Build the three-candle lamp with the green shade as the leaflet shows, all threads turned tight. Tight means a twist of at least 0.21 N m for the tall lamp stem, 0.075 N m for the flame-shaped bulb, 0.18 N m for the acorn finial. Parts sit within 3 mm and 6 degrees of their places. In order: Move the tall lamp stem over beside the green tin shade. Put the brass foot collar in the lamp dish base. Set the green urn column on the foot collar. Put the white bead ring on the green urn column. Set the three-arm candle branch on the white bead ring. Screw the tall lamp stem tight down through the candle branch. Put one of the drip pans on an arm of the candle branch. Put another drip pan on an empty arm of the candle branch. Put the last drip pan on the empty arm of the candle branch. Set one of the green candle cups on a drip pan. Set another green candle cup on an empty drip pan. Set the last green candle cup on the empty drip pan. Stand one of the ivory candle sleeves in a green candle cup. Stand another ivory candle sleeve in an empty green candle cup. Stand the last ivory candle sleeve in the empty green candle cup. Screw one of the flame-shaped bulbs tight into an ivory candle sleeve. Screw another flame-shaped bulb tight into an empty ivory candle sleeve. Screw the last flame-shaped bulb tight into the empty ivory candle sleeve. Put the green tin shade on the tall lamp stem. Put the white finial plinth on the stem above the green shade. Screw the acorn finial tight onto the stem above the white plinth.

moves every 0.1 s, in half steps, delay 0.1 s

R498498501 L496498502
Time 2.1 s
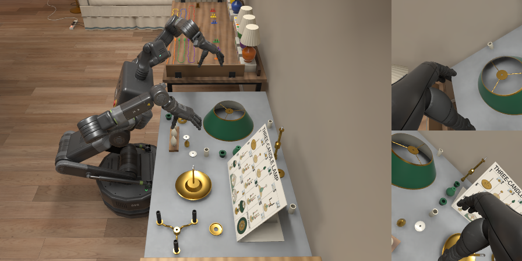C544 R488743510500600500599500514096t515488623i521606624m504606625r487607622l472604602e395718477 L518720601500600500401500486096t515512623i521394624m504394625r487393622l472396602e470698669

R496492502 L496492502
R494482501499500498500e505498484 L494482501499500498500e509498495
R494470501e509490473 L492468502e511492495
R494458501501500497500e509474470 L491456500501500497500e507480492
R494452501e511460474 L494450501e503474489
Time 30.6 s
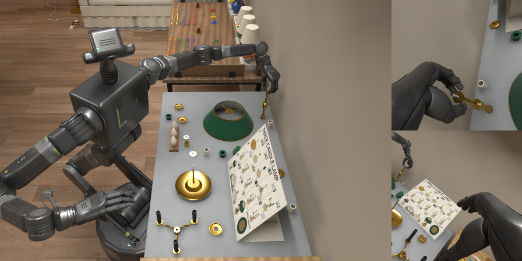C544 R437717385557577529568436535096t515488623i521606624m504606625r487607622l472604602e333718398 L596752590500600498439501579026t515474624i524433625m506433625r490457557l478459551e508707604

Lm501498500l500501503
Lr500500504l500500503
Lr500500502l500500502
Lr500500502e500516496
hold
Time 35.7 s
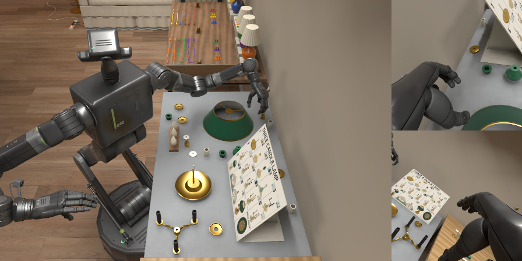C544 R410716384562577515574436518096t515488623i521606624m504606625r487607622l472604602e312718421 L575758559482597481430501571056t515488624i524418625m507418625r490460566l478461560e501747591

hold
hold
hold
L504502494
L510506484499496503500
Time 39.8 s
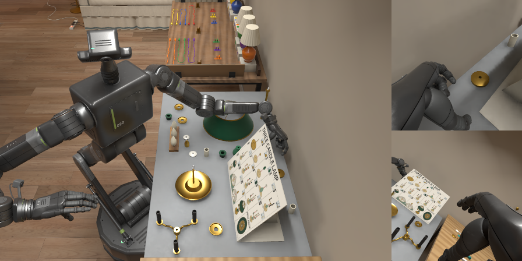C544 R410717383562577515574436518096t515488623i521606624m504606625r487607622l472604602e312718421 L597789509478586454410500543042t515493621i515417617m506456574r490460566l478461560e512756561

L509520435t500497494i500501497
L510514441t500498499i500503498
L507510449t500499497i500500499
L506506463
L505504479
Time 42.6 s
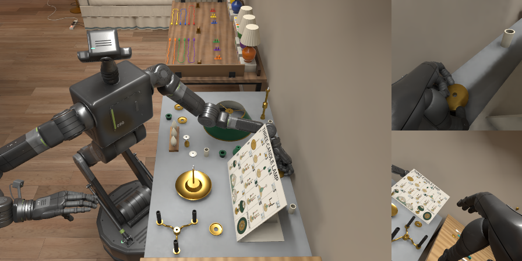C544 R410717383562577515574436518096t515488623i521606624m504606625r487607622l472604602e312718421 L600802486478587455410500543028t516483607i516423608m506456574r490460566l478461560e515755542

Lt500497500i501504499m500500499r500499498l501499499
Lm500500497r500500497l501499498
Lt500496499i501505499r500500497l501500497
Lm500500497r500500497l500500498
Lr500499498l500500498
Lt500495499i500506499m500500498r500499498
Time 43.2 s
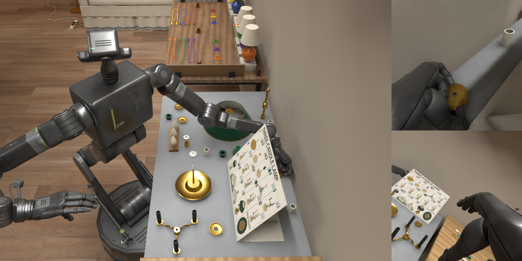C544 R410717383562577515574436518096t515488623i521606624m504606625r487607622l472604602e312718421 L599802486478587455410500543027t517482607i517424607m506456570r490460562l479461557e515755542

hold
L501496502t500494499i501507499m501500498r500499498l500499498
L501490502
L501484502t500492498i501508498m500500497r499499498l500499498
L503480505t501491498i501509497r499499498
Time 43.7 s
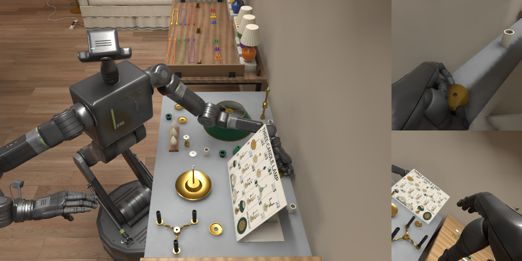C544 R410717383562577515574436518096t515488623i521606624m504606625r487607622l472604602e312718421 L599801486478587455410500543027t516482607i517424608m507456568r490458560l479460554e515756543

L502478517
L501482533t501490497i502510496m500500498r500499498l500500499
L500484547
L499484564t500489497i501511496m500499498l500499498
L497482569
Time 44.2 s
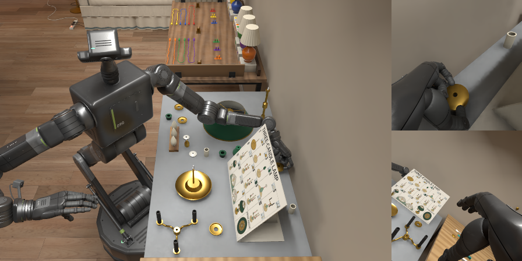C544 R410717383562577515574436518096t515488623i521606624m504606625r487607622l472604602e312718421 L599797494478587455410500543026t517482607i517424608m506456564r490457557l478459553e515756548

L500480574
L499470572
L498456571
L500436565
L500418556m500500499r500500499
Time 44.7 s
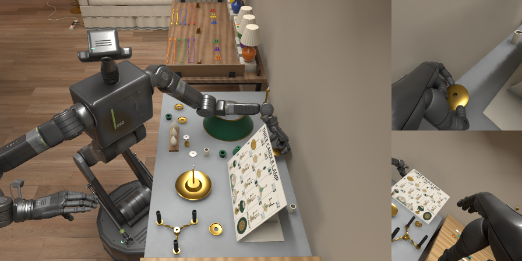C544 R410717383562577515574436518096t515488623i521606624m504606625r487607622l472604602e312718421 L599789512479587455410500543027t517482607i516424608m506455563r490457557l478458551e513755560

L500408540
L500404522
L500400509e520474508
L501400502
L498402496
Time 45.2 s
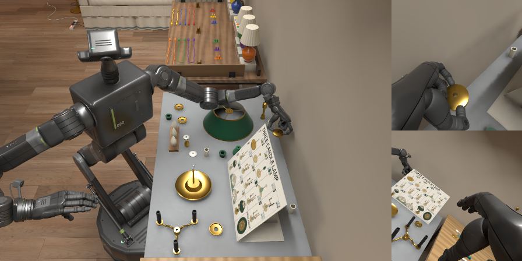C544 R410716383562577515574436518096t515488623i521606624m504606625r487607622l472604602e312718421 L599764520479587455410500543027t517482607i516424608m506455563r490457556l478458551e516749568

L492400493500502500500
L480402483500504500500
L466402473498506501500
L450402460498510501500
L436400450500512500500
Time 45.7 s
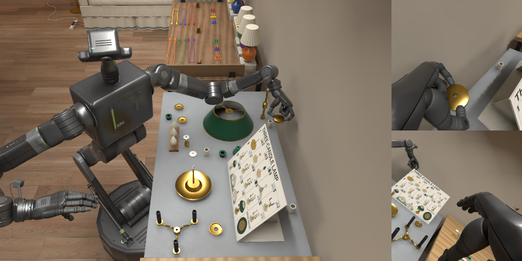C544 R410717383562577515575436518096t515488623i521606624m504606625r487607622l472604602e312718421 L593739516477587456411500546027t517482607i516424608m506455563r490457556l478458551e522741568

L427402445500514500500
L424402445500514500500e524464490
L426408444501514502500e524452503
L423416443499514503500e523446510
L423434443498514501500e518452509
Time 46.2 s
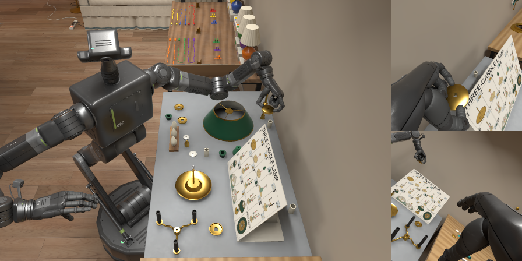C544 R410717383562577515575436518096t515488623i521606624m504606625r487607622l472604602e312718421 L576716503473587459417500555027t517482607i516424608m506455563r490457556l478458551e527733567

L425454442498514501500e514466502
L424472440498514501500
L424488440498514501500
L424494440498514501500
L425498442498514501500e506492481
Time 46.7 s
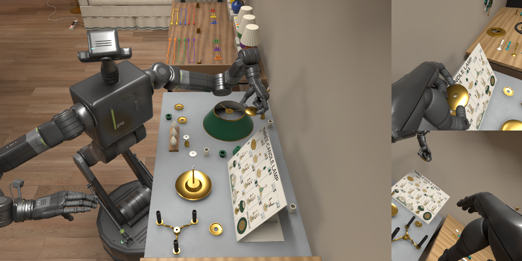C544 R410717383562577515575436518096t515488623i521606624m504606625r487607622l472604602e312718421 L553705486468587463425500566027t517482607i516424608m506455563r490457556l478458551e531726565

L425498442498514501500e508488480
L424498445500514500500
L423500443501514502500
L425502442499514503500
L425510442498514501500
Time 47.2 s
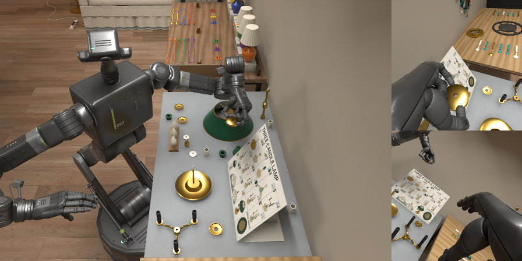C544 R410717383562577515574436518096t515488623i521606624m504606625r487607622l472604602e312718421 L532705471463587467434500575027t517482607i516424608m506455563r490457556l478458551e533725556

L423524443500514500500
L423542443500514500500
L426562444498514501500
L424578445498514501500
L424588445500514500500
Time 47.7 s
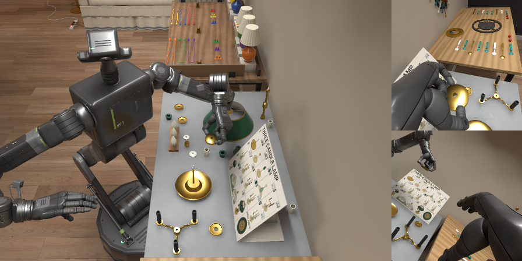C544 R410717383562577515574436518096t515488623i521606624m504606625r487607622l472604602e312718421 L514714457459587472443500582027t517482607i516424608m506455563r490457556l478458551e532731543

L424592445500514500500
L423596443500514500500
L427592445498512501500
L430588448498512501500
L442574458500510500500
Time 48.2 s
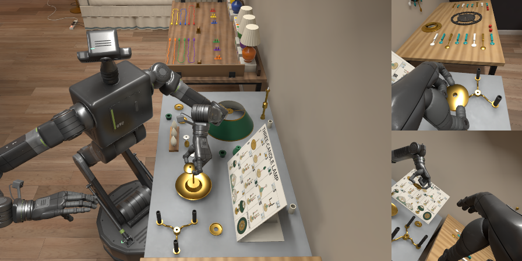C544 R410717383562577515574436518096t515488623i521606624m504606625r487607622l472604602e312718421 L491741440455587477455500589027t517482607i516424608m506455563r490457556l478458551e523746534

L457556468500508500500
L473536478
L487518489
L495506496
L500500500499500498500
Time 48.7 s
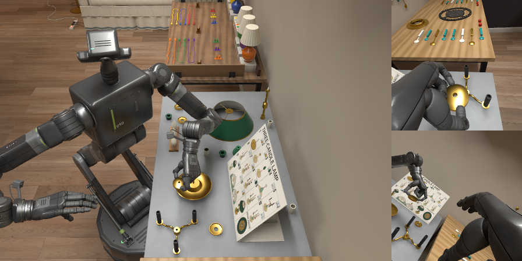C544 R410717383562577515574436518096t515488623i521606624m504606625r487607622l472604602e312718421 L482752434454587480459500591027t517482607i516424608m506455563r490457556l478458551e516753529

hold
L504498503
hold
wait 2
Lt499489496i502512496
hold
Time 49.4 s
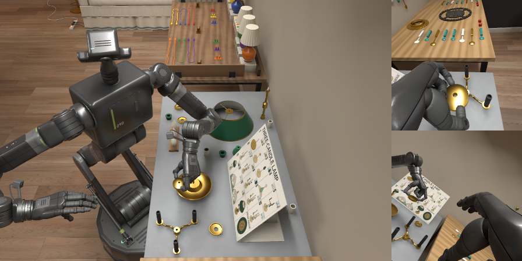C544 R410717383562577515574436518096t515488623i521606624m504606625r487607622l472604602e312718421 L482752434455587480459500591027t517482607i516424608m506455563r490457556l478458551e516753530

hold
B500500504
B500500515
B499499531
L504498503 B498498546
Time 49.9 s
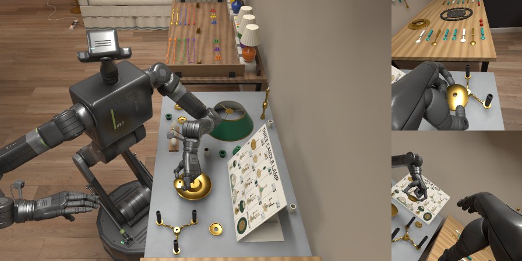C544 R412717383562577516574436520096t515488623i521606624m504606625r487607622l472604602e314718419 L483752435455587479458500591027t516481607i516424608m506455563r490457556l478458551e516753531

B498498558
B499499565
B499499567
B498498566
B498498563
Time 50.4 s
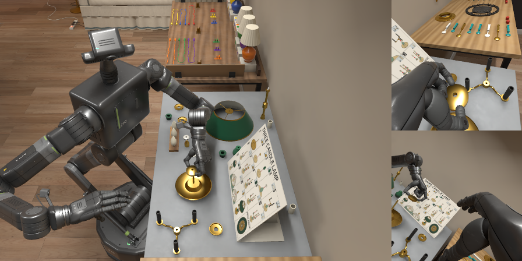C544 R437717385557577529568436535096t515488623i521606624m504606625r487607622l472604602e334718400 L496752452461587470439500579027t516481607i516424608m506455563r490457556l478458551e507753553

B498498553
B499499540
B500499525
hold
hold
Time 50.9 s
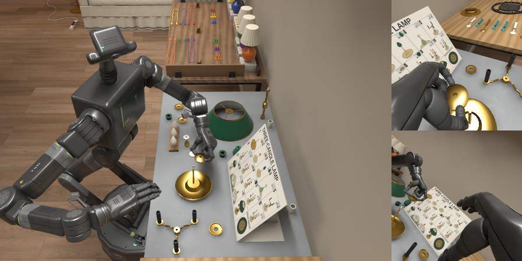C544 R458717392551577539561436547096t515488623i521606624m504606625r487607622l472604602e353718387 L504752468467587463426500567027t516481607i516424608m506455563r490457556l478458551e496753569

hold
hold
hold
hold
L501504502
L500512500
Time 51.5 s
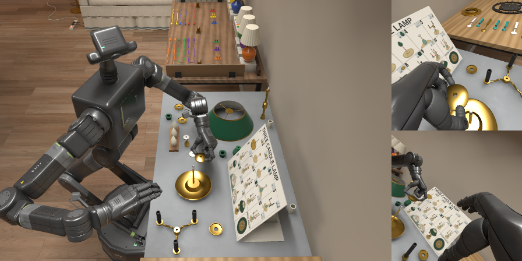C544 R458717392551577539561436547096t515488623i521606624m504606625r487607622l472604602e353718387 L504752467467587463426500567027t516481607i516424608m506455563r490457556l478458551e496753569

L498526501
L497536499
L498532501
L498518501
L500506500
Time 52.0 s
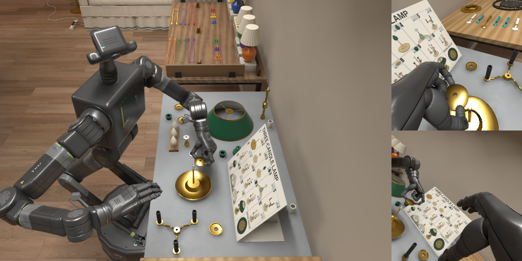C544 R458717392551577539561436547096t515488623i521606624m504606625r487607622l472604602e353718387 L503759467467587463426500567027t516481607i516424608m506455563r490457556l478458551e493756570

hold
L501498502
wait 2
L498498501
L494500501
L492500502
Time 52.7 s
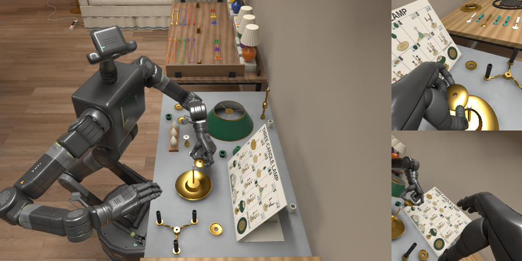C544 R458717392551577539561436547096t515488623i521606624m504606625r487607622l472604602e353718387 L503760467467587463426500567027t516481607i516424608m506455563r490457556l478458551e492756571

L492500502501500502500
L489500501
L489500501
L492502502
L492502502
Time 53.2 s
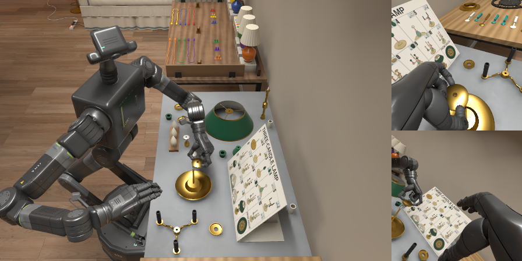C544 R458717392551577539561436547096t515488623i521606624m504606625r487607622l472604602e353718387 L500760467466587463426500567027t516481607i516424608m506455563r490457556l478458551e492757570

L492500502
L492500502
L492502502
L492502502
L494502501
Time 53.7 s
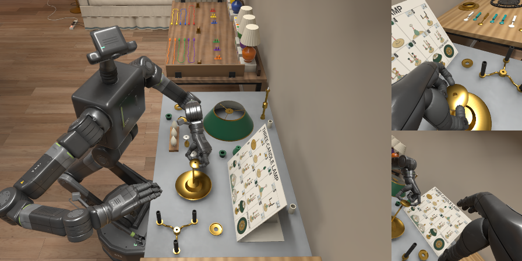C544 R458717392551577539561436547096t515488623i521606624m504606625r487607622l472604602e353718387 L498761467466587463426499567027t516481607i516424608m506455563r490457556l478458551e491758570

L494502501
L494502501
L496502500
L498502501
L499504503
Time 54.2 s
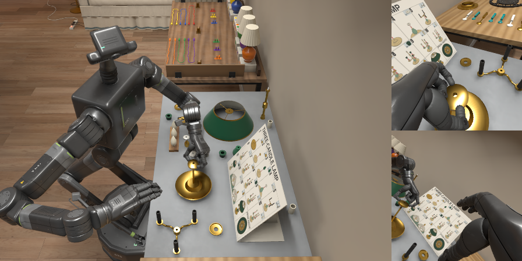C544 R458717392551577539561436547096t515488623i521606624m504606625r487607622l472604602e353718387 L496762467466587463426500567027t516481607i516424608m506455563r490457556l478458551e490759570

L499506503
L501504502
L503502501
L503502501
L501502502
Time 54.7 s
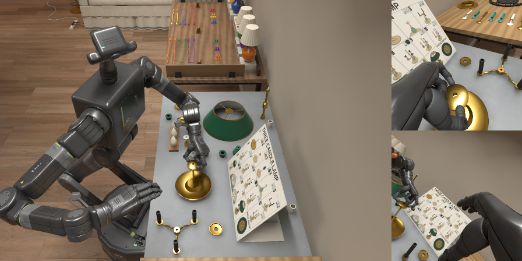C544 R458717392551577539561436547096t515488623i521606624m504606625r487607622l472604602e353718387 L495763467466587463426499567027t516481607i516424608m506455563r490457556l478458551e489759571

L501502502
L501502502
L501502502
L501502502
L501504502t501490497
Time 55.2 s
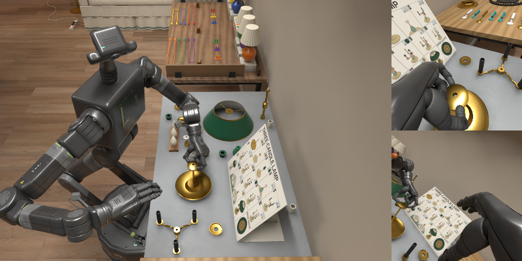C544 R458717392551577539561436547096t515488623i521606624m504606625r487607622l472604602e353718387 L495764467466587463426499567027t516481607i516424608m506455563r490457556l478458551e489760571

L501506502
L501506502
L501504502
hold
hold
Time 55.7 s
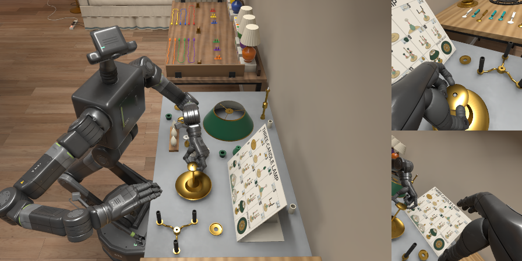C544 R458717392551577539561436547096t515488623i521606624m504606625r487607622l472604602e353718387 L495766467466587463426500567027t517481607i516424608m506455563r490457556l478458551e488760572

hold
L501500502
L501504502
L501512502
L501520502
L501530502
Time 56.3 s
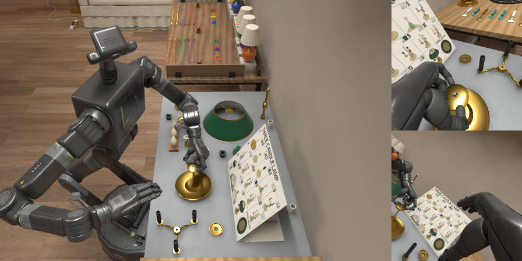C544 R458717392551577539561436547096t515488623i521606624m504606625r487607622l472604602e353718387 L495768467466587463426500567027t517481607i516424608m506455563r490457556l478458551e487761572

L501542502
L501544502
L501542502
L501540502
L501538502
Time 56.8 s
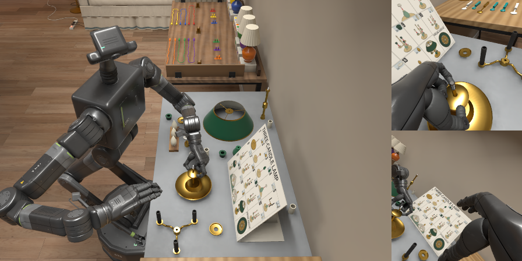C544 R458717392551577539561436547096t515488623i521606624m504606625r487607622l472604602e353718387 L496777467466587463426499567027t517481607i516424608m506455563r490457556l478458551e483763575

L501536502
L501534502
L501534502
L501532502
L501530502
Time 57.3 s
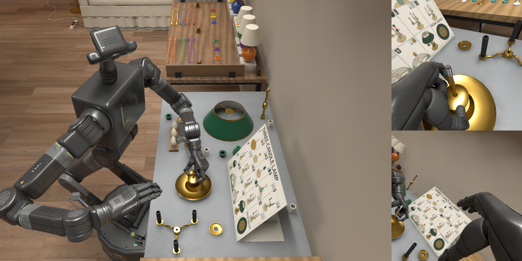C544 R458717392551577539561436547096t515488623i521606624m504606625r487607622l472604602e353718387 L496788467466587464426499567027t517481607i516424608m506455563r490457556l478458551e479765576

L501526502
L501522502
L501514502
L501508502
L501504502
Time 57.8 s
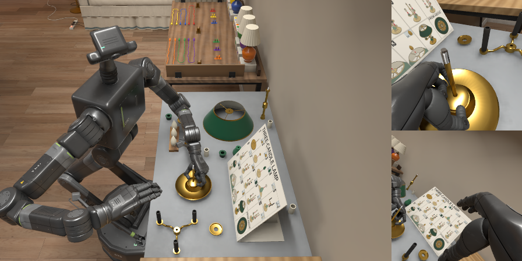C544 R458717392551577539561436547096t515488623i521606624m504606625r487607622l472604602e353718387 L496794467466587463426499567027t517481607i516424608m506455563r490457556l478458551e477766577

hold
hold
L502500504t500494498i501506498
L502498504500502500500t500499500i500501500
L505496504t500501500i500499500
L505494504501500502500t499502501i499498500
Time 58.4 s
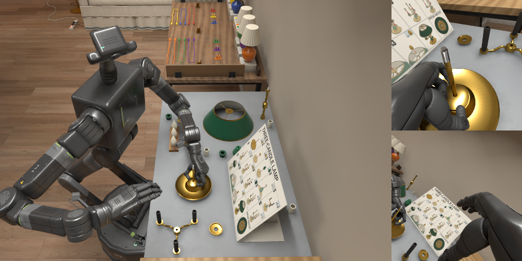C544 R458717392551577539561436547096t515488623i521606624m504606625r487607622l472604602e353718387 L496794467466587463426500567027t517481607i517424608m506455563r490457556l478458551e477766577

Lt499503501i499497500
Lt499506505i499495505m500501503r500501502l500501501
Lt499505504i499495506m500501507r500502504l500500503
Lm500502507r500501503l500501503
Lm500501507r500501506l501502506
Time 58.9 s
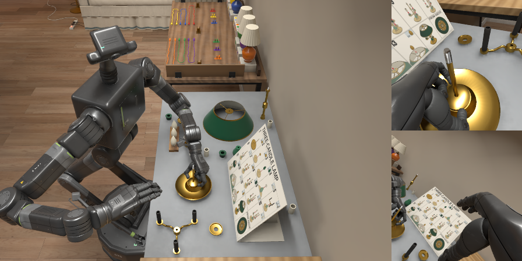C544 R458717392551577539561436547096t515488623i521606624m504606625r487607622l472604602e353718387 L496793467466587464426499567035t516487611i515418612m506456566r490458558l478459552e477766578

Lm500500505
L501496502t500503504i500498503r500501505l500500503
L501492502t500506510i500494510r500500502l500500502
L503482501t501506510m500500501r500500502
L503458501t500503507
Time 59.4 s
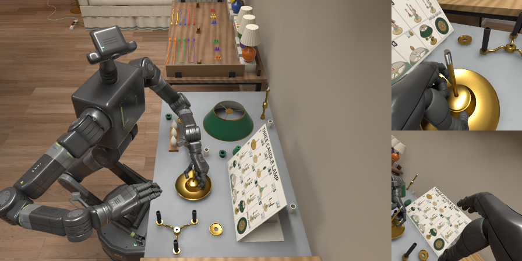C544 R458717392551577539561436547096t515488623i521606624m504606625r487607622l472604602e353718387 L496793467466587464426499567041t516491617i515414618m506457573r490460565l478460558e477766578

L501430502l501500501
L500404500t499500500
L500386500t499501500e550472474
L501386502
L504400503500500500500
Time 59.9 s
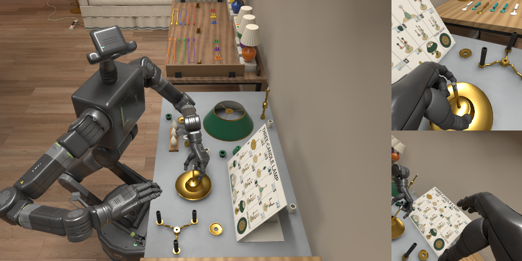C544 R458717392551577539561436547096t515488623i521606624m504606625r487607622l472604602e353718387 L496773467466587464426499567046t515494623i515411624m506457574r490460566l479461560e485762574

L509430509500498500500
L519458519502496499500
L541482540505494497500
L560492559506490495500
L578498577508486494500
